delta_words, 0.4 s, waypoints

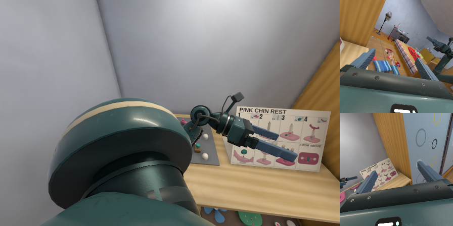R 455 146 -150, 61 7 79, 79 3 -61, 110. L 280 256 214, 87 7 -49, -44 -37 -82, 110. Base. Head 68 36. Camera 606, 0 59 81, 100 0 0

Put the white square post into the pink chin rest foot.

L right 17 down 44 near 8 tipnear 5 cw 2 tipleft 19 close 45 B500500500
